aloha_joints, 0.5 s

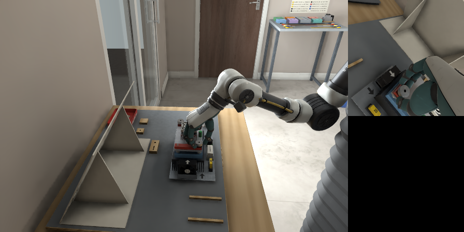R joints 16 7 102 7 -80 0, 515 -265 953, 0 0 -100, 100 2 0, 23, tips 15 28 124, 24 65 125, 6 66 126, -10 41 58, -22 40 53. Torso joints 453. Base. Camera 728 378 1466, -17 -84 -52, -98 21 -2
[0.272, 0.122, 1.775, 0.125, -1.404, 0.000, 0.24, 0.015, 0.028, 0.124, 0.024, 0.065, 0.125, 0.006, 0.066, 0.126, -0.010, 0.041, 0.058, -0.022, 0.040, 0.053, 0.453, 0.000, 0.000, 0.000]

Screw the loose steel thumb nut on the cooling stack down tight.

[0.436, 0.342, 1.571, 0.858, -1.602, -0.845, 0.24, 0.015, 0.028, 0.124, 0.024, 0.065, 0.125, 0.006, 0.065, 0.125, -0.010, 0.040, 0.064, -0.021, 0.039, 0.059, 0.453, 0.000, 0.000, 0.000]
